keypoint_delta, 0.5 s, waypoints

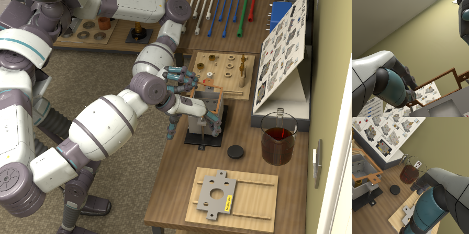R -38 1199 1166, 0 100 0, 99 0 14, 118, tips 21 -12 152, 30 127 154, 6 127 154. L -33 1240 1442, 98 7 -20, -7 100 -3, 0, tips 21 -49 152, 33 -66 154, 9 -67 154. Base. Camera 2238, -5 70 72, 100 7 0

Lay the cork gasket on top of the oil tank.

R500500500t500500501i500501500m500500500 L500505502t502484494i498509497m499507497 B500500500
